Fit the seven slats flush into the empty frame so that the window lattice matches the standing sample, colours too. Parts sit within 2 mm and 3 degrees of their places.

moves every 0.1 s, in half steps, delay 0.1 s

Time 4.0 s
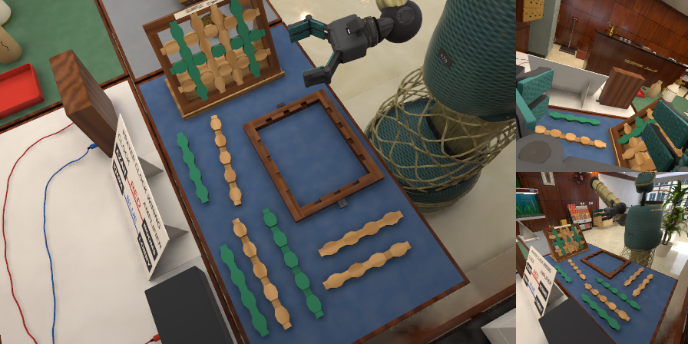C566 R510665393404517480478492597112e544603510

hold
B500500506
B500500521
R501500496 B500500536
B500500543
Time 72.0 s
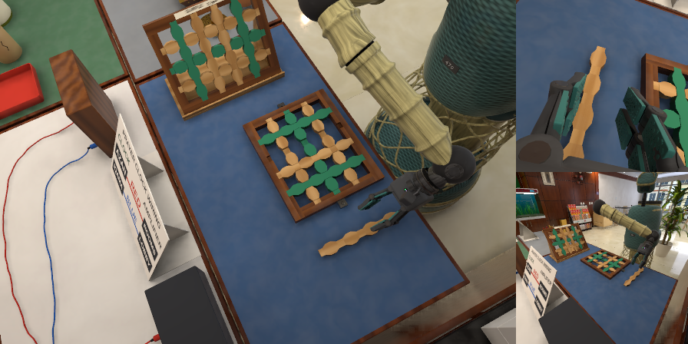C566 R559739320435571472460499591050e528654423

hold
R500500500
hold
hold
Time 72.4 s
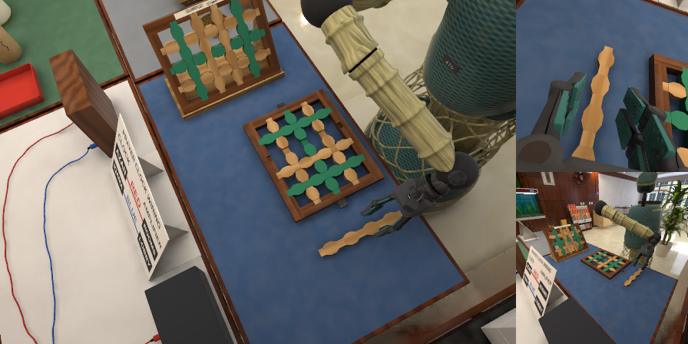C566 R560740319435571471459500591050e528655422

hold
R499500502
hold
hold
hold
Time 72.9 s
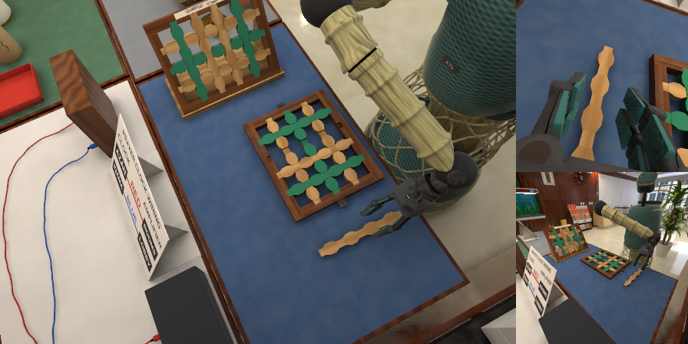C566 R560740319435571471459500591050e528655423

R498532501
R498562499
R498562499
R498540501
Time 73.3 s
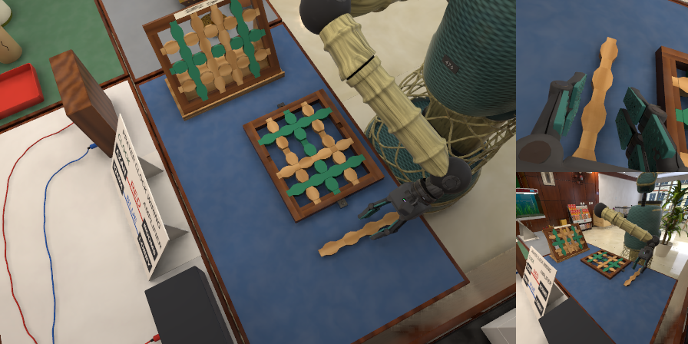C566 R559750319435571471459500591050e528660420

R501522502
R500514500
R499508498
hold
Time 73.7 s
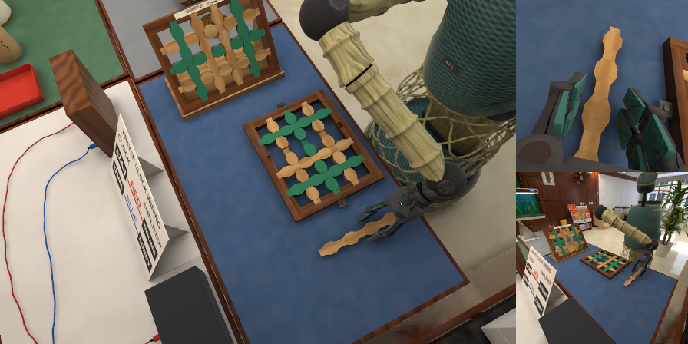C566 R559754319435571471459500591050e528662419

hold
R501500502500500500460
R500500500500500500460
R500498500500500500460
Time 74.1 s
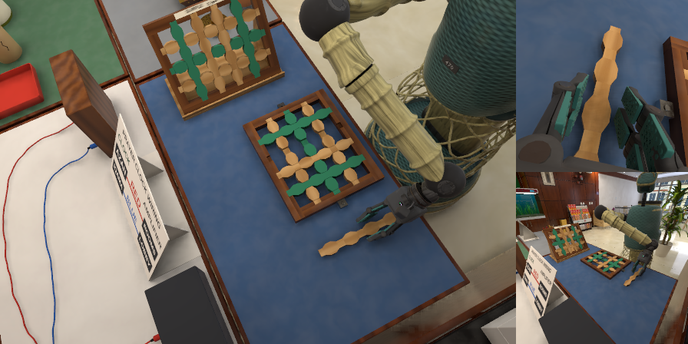C566 R559754319435571471459500591033e528662419

R502498499500500500490
R502500499500500500490
R500500500500500500490
hold
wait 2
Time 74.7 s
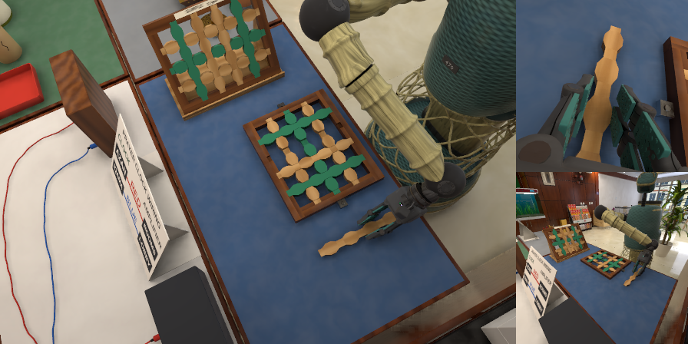C566 R559754319435571471459500591033e528662419

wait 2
R500480500
R498458507
R485444537
R467442571
